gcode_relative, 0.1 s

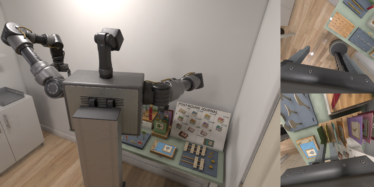R 485 -319 992, -1 0 -100, 93 -38 -1, 15. L 425 436 1292, 0 0 -100, 0 -100 0, 110. Base. Camera -719 -216 1797, 89 6 -45, 8 -100 3

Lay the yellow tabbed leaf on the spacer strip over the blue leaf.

T1 G91 G1 X0.9 Y-0.3 Z0.7
